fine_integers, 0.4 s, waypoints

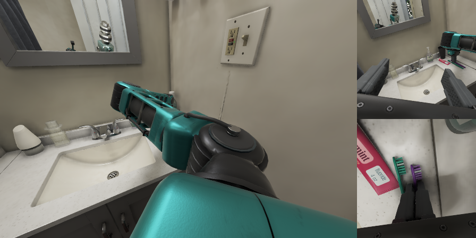R 322 -650 834, 2 -2 -100, -71 -71 0, 7. L 333 11 1209, 41 -91 -7, -84 -35 -41, 94. Camera 69 -87 1245, 28 -84 -46, -95 -31 0
32227,-65049,83384,28928,-11949,417,704,33334,1092,120875,14134,-14127,17418,9400

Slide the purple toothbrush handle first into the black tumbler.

32254,-65121,84383,28803,-11896,592,0,33334,1090,120872,14134,-14127,17416,9400
